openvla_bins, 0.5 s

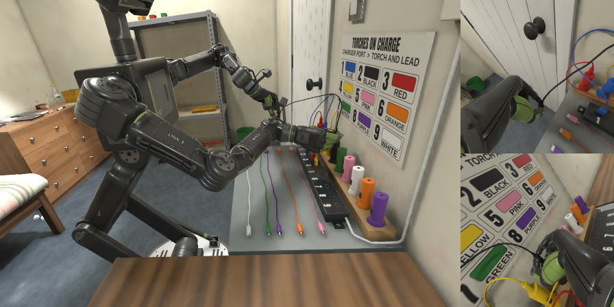R 352 -64 743, 97 -5 24, 24 39 -89, 1, tips 17 35 107, 18 57 108, 7 45 63, -10 43 56, -22 42 51. L 197 -161 977, 40 90 18, -62 41 -67, 4, tips 13 -33 125, 16 -60 126, 7 -44 64, -10 -43 57, -21 -41 51. Base. Camera 1241, -11 -89 -44

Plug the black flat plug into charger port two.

129 134 130 118 130 126 0 128 128 128 128 128 128 128 128 128 128 128 128 128 128 128 128 128 128 128 128 128 0 128 128 128 128 128 128 128 128 128 128 128 128 128 128 128 128 128 128
